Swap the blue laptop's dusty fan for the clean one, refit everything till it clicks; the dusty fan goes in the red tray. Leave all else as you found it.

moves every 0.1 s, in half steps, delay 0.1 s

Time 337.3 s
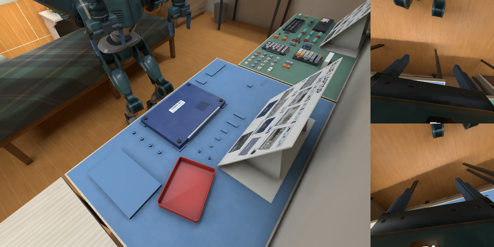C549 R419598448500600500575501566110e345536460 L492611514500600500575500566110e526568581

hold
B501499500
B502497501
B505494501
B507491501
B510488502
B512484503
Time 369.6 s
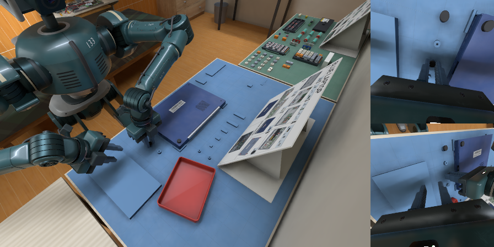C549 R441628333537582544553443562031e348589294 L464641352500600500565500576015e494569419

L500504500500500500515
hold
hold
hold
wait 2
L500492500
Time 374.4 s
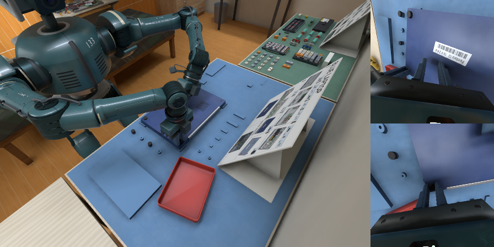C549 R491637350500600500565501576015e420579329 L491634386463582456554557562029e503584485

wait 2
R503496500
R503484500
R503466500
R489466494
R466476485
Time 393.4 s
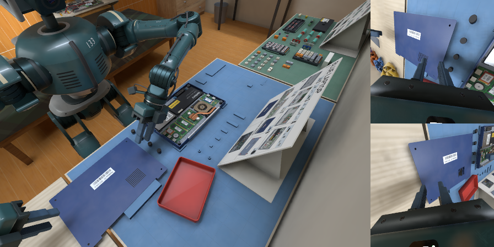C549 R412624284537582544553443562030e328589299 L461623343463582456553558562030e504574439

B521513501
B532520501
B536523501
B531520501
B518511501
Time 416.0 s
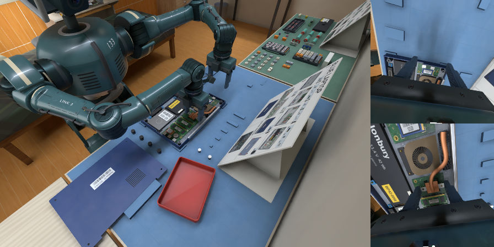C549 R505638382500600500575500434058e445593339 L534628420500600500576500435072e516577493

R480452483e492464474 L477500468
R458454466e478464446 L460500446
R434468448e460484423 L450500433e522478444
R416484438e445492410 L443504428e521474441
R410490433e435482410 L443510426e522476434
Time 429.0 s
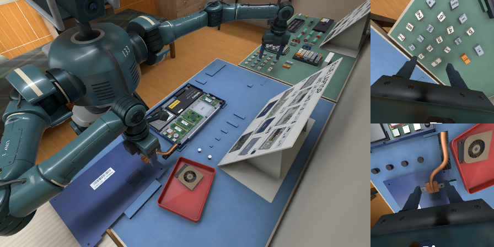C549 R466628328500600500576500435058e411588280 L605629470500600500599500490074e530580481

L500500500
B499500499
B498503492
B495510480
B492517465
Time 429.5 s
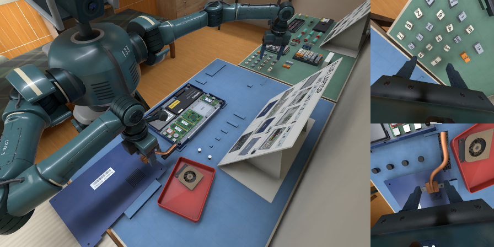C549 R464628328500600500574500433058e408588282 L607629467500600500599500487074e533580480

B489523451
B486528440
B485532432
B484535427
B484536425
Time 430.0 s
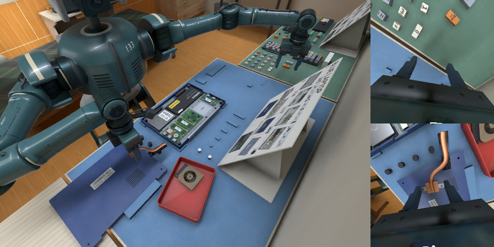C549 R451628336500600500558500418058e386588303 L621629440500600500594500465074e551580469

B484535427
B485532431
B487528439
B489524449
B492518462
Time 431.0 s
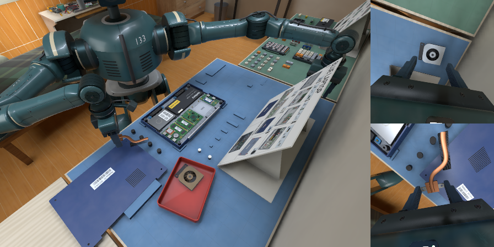C549 R438628349500600500533500406058e366588335 L629629401500600500581500441074e571580449

hold
L502546501500498500500
L503586502
L504574505
L500534503
L500510500
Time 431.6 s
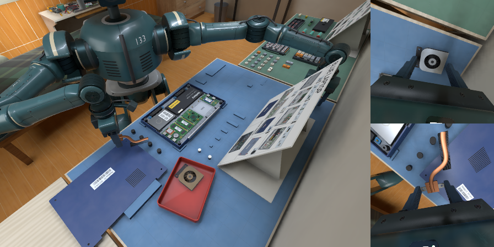C549 R438628349500600500533500406058e366588335 L630642402500600500581500442074e571583449

L500506500
hold
hold
hold
L500502500500498500460
L500502500500498500460
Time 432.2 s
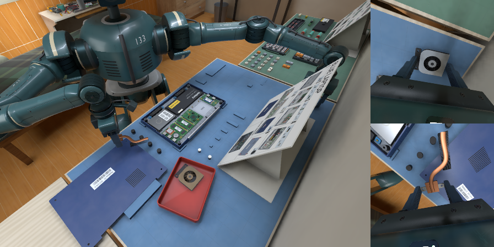C549 R438628349500600500533500406058e366588335 L630643402500600500581500442074e571584449

L500502500500500500460
L500502500500500500460
L500502500500500500490
L500502500500500500490
L501500498500500500490
L501498498
L500488500
L500476500
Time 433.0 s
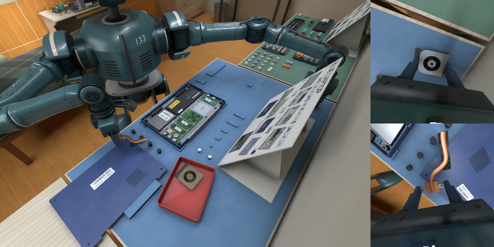C549 R438628349500600500533500405058e366588335 L630642402499600500581501442063e571583449

L500456500
L501430498
L500434500
L500466500
L500492500
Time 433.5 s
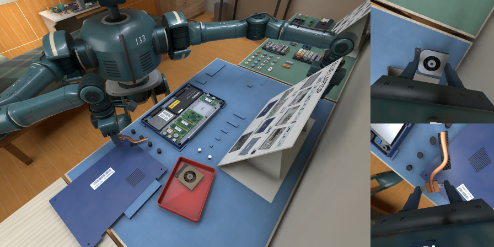C549 R438628349500600500533500405058e366588335 L630629402500600500582500442063e571580448

hold
hold
hold
B500499501
B500496506
B500491517
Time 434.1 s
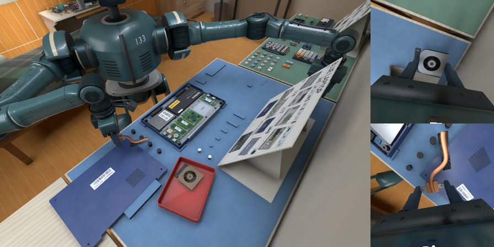C549 R438628349500600500533500406058e366588335 L629629403500600500582500442063e570580449

B500485530
L500500500 B500479541
B500473550
B500469558
B501466564
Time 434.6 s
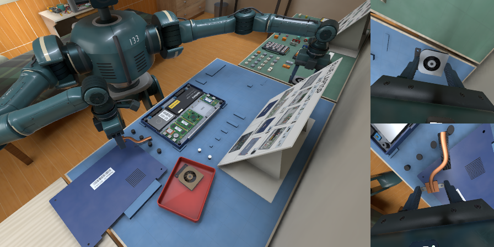C549 R441628346500600500548500412058e373588321 L622629429500600500590500456063e556580465

B501465567
B501464569
B501465568
B501467563
B500470557
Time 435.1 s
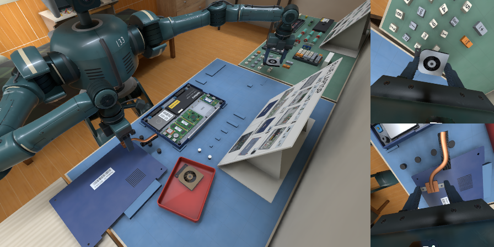C549 R447628343500600500566500425058e384588305 L604629465500600500597500477063e535580483

B500474549
B500480539
B500486528
B500492516
hold
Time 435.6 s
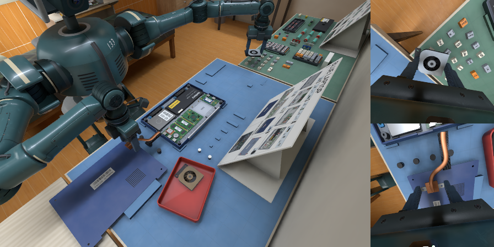C549 R451628342500600500577500436058e396588294 L589629486500600500600500492063e515580495

hold
hold
hold
hold
L481500476500504500500
L460498450500510500500
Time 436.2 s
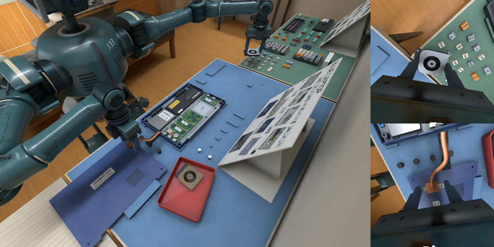C549 R451628342500600500577500436058e396588293 L588629485500600500600500492063e513580497

L444498431500514500500
L437498421499516502500
L433500416499516502500
L433500416499516502500
L431500414497518500500
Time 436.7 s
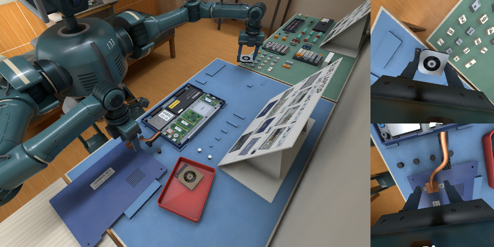C549 R451628342500600500577500436058e396588293 L572629466500600501598500479063e508583504

L431500414499518502500
L431500414499516502500
L431500414499516502500
L431500414499518502500e510486483
L433500416499518502500
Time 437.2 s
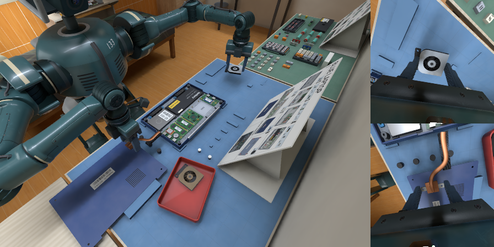C549 R451628342500600500577500436058e397589293 L554629444500600500593500464063e509582503

L433498416499516502500
L433502416499516502500
L433500416500518500500
L433500416498518499500
L433502416497516500500
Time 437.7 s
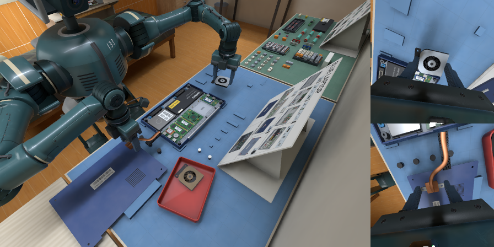C549 R451628342500600500577500436058e397589293 L536629422500600501586500449063e515578493

L433504416499516502500e529478434
L431506414499516502500e527476426
L435508420499516502500e523480428
L448514439499514502500
L467518461500510500500
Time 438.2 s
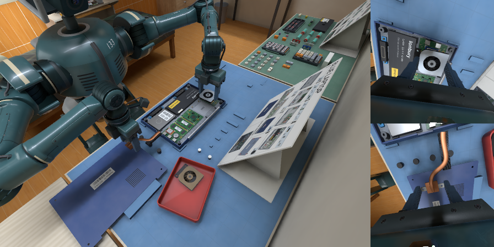C549 R451628342500600500577500436058e397588293 L519631401500600500578500437063e522574475

L484512481
L495504494
hold
L500500500
hold
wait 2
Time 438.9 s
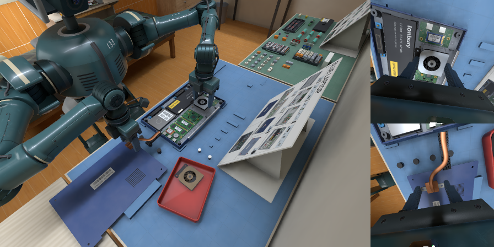C549 R451628342500600500577500436058e396588293 L515633397500600500576500435063e523574472

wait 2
L502520501
L502540501500502500500
L502538501
L500522500
L500512500
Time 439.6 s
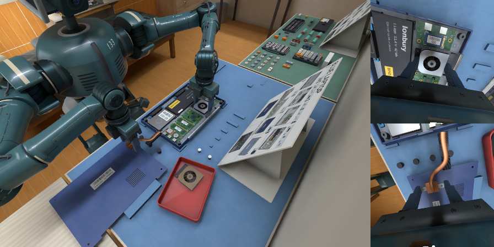C549 R451628342500600500577500436058e396588293 L516639397500600501576500435063e523577471

L500512500
hold
L500502500
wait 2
L500500500497500500510
L500502500497500500509
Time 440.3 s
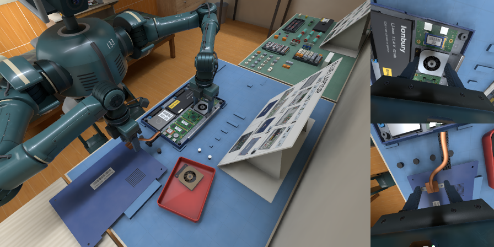C549 R451628342500600500577500436058e396589293 L516641397500600501576500434063e523577471

hold
hold
R513500510 L500486500
R537500527 L500458500
R561500545 L505442504500492500500
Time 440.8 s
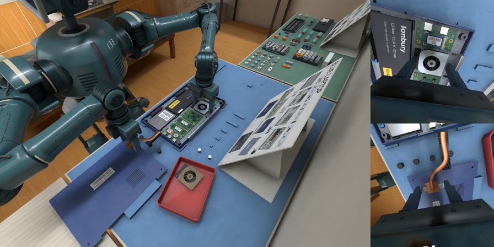C549 R453628343500600500577500436058e401588295 L516638397500600500576500434072e523576472

R574500557 L510446513500476500500e492476514
R582500563 L523462529500458500500
R584498565 L538476550500444500500
R586500566 L550488564502438501500
R587500564 L552494568503436500500
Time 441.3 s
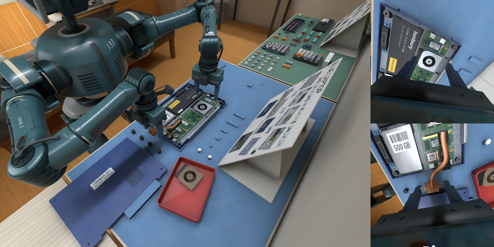C549 R473628358499600500577500436058e424587308 L522628405500600499593500463072e519574482

R587502564501502498500 L552500568501434498500
R585502563 L552500568501434498500
R585506563 L546500559500444500500
R585512563 L534500542500460500500e484502528
R572520553 L518500526500476500500
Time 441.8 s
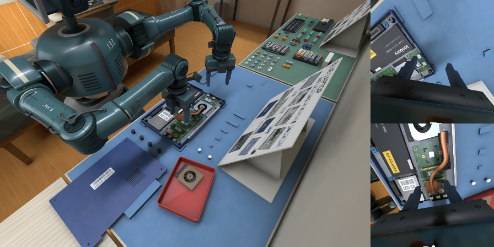C549 R496629375499600500576501435058e442585330 L535627421500600499598500517072e514578495

R551526538 L507500510
R527524520
hold
R503502500
hold
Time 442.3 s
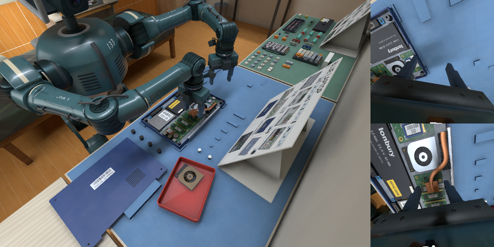C549 R506634382500600500576500435058e446587338 L536627423500600499597500525072e514578495

hold
R500500500
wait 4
R499514504504500498500
R500526507507502498500
R499528504506502499500
R499520502
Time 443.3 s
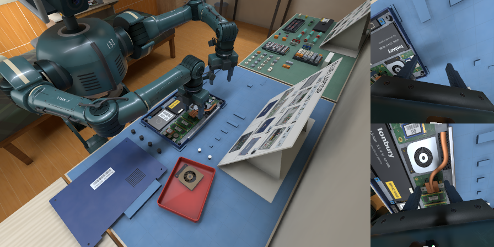C549 R506638382501600503575501434058e445590337 L536627423500600499597500524072e514578495

R499512502
R500508500501500498500
hold
R500502497
R500504497499500502500
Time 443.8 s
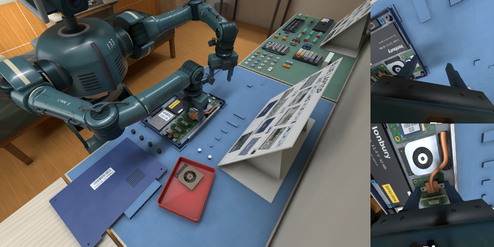C549 R506640382501600504575501434058e445591336 L536627423500600499597500524072e514578495

R500504497497500500500
R500504500494500501500
R500504500493500502500
hold
R500502500
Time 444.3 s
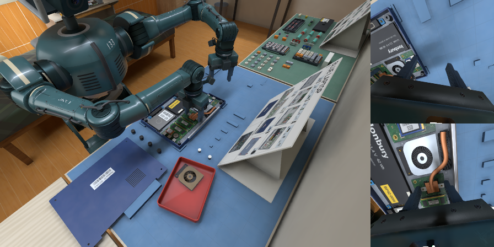C549 R506641382500600500576500435058e446590338 L536627423500600499597500524072e514578495

hold
hold
R500502500500500500510 L500500500502500501460
L500500500502500501460
L500500500500500500460
L500500500498500499462
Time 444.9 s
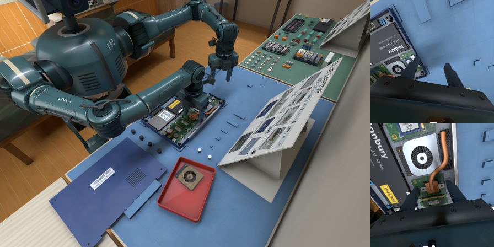C549 R505641382500600500576500435068e446590338 L536627423500600500597500524053e514578495

hold
hold
hold
hold
R500492500
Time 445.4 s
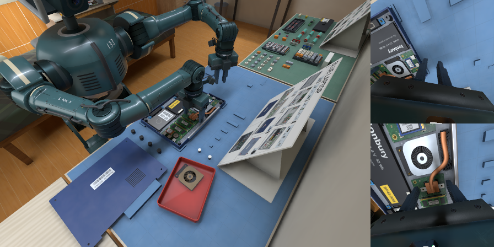C549 R506641382500600500576500435068e446590338 L536627423500600499597500524024e514578495

R500476500
R498460496500496497500 L496494485500496500500
R494450491499488494500 L491486458500490500500
R480450470502478491500 L487484430502486501500
R460456443502472487500 L481490409502482501500
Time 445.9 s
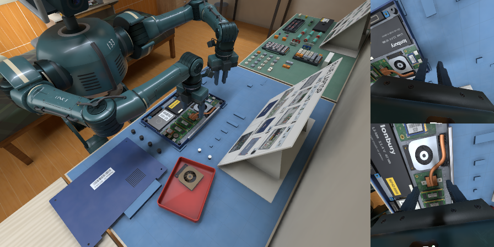C549 R504631380504600500581497441068e444585333 L534625416500600500595500530024e517575489

R444468421501468486500 L478496395500480500500
R439476415501466486500 L478498392498480499500
R437482416501466486500 L478498395498480499500e518474401
R436484415501466486500 L477500393500480500500
R437486414501466486500 L478500392500480500500
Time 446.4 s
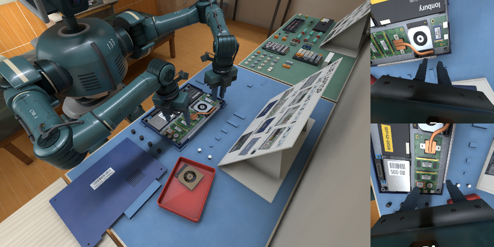C549 R488624358518598504593485468068e423585307 L529624388500600500588500547024e523569462

R437488414502466487500 L477502393500480500500
R437488416502466487500 L478502395498480499500
R436486415501466486500 L477504393498480499500e484494397
R436488415500466487500 L478506395498480499500e477496396
R437488414500466487500 L478508395498480499500e470504396
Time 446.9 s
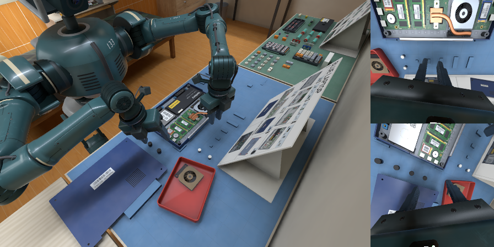C549 R470620336528595513596472498068e393589292 L522625359500600501578499563024e520568434

R437488416501466486500 L479518397498480499500e465516399
R437488416501466486500 L480532403500480500500e458522402
R437488416500466487500 L485542422500482500500
R436488415500466487500 L491544451498486499500
R440488426501470488500 L497542478498492499500
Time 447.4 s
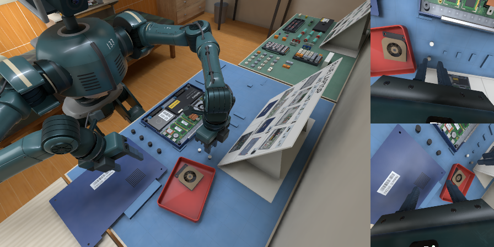C549 R453617314535591523587459526068e364591291 L517633337500600501566499575024e511574412

R454492444500476490500 L500538493
R472496464499484494500 L503532500
R489498484 L502522501
R498500496500498500500 L499512502
hold
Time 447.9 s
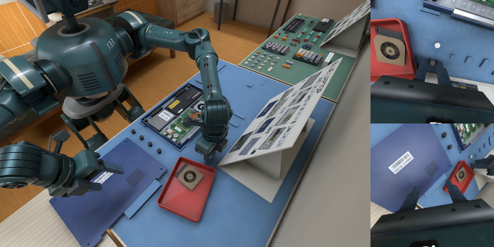C549 R446616306537589528581455537068e356591292 L517640336500600500565500576024e511578411

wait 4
R502500501
hold
hold
hold
L500500500500500500476
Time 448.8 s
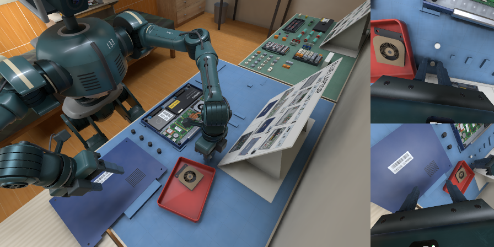C549 R446616306537589528581455537068e356591292 L517640336500600500565500576024e511578411

hold
hold
hold
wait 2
L500498500
L500496500
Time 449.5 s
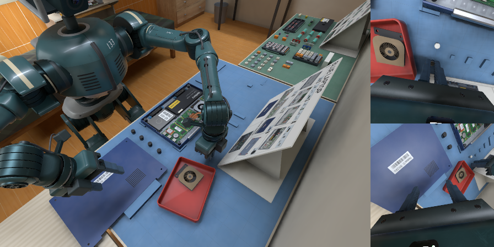C549 R446616306537589528581455537068e356591292 L517640336500600500565500576011e511578411

L501488498
L501480498
L498468509
L495456526
L491456553
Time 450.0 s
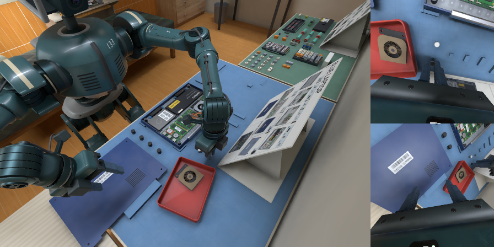C549 R446616306537589528581455537068e356591292 L517635338500600500565500576011e512574414

L484470583e537464585
L481486603e540472601
L479494609e534482605
L479500609e527490602
L480504607e520492601
